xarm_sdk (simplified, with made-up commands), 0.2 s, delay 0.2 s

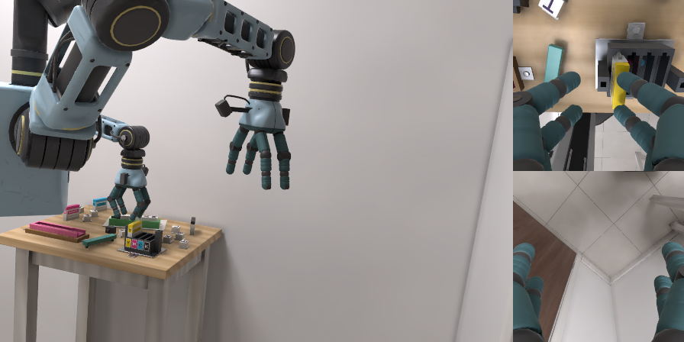R 398 -314 1135, 0 0 -100, 0 100 0, 112, tips 19 -66 131, 19 66 131, -19 66 131, -19 -66 131. L 345 274 904, 0 0 -100, 70 -71 0, 32, tips 19 24 131, 19 -24 131, -19 -24 131, -19 24 131. Base. Camera -35 -1015 1269, 52 84 -15, 85 -51 11
right.set_servo_cartesian([398.4, -314.3, 1134.7, 179.9, -0.1, 180.0])
right.set_gripper_position(850)
right.move_thumb(18.6, -65.8, 131.2)
right.move_index(18.6, 65.7, 131.2)
right.move_middle(-18.6, 65.7, 131.2)
right.move_ring(-18.6, -65.7, 131.2)
left.set_servo_cartesian([345.3, 273.6, 903.6, -179.8, -0.2, 44.7])
left.set_gripper_position(244)
left.move_thumb(18.6, 24.2, 131.2)
left.move_index(18.6, -24.0, 130.7)
left.move_middle(-18.6, -24.1, 130.6)
left.move_ring(-18.6, 23.7, 131.1)
base.move(0.0, 0.0, 0.0)

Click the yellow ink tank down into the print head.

right.set_servo_cartesian([398.7, -314.6, 1134.5, 180.0, 0.0, 180.0])
left.set_servo_cartesian([345.0, 273.2, 883.2, -179.7, -0.1, 44.6])
left.set_gripper_position(245)
left.move_thumb(18.6, 23.3, 131.2)
left.move_index(18.6, -24.2, 130.6)
left.move_middle(-18.6, -24.2, 130.6)
left.move_ring(-18.6, 23.7, 131.5)
base.move(-0.1, 0.2, 0.0)
